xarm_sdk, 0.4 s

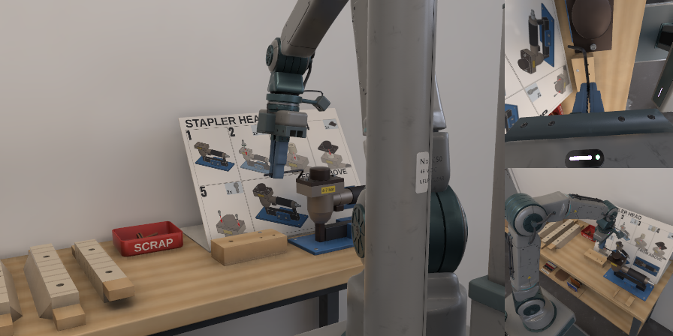R 479 -69 164, -1 14 -99, -100 0 1, 3. Camera -392 457 355, 87 -47 -18, -48 -88 -3
arm.set_servo_cartesian([479.5, -69.4, 163.9, 179.3, 8.3, -90.0])
arm.set_gripper_position(25)

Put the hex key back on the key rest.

arm.set_servo_cartesian([428.2, -80.9, 184.4, 179.4, 8.3, -90.0])
arm.set_gripper_position(0)
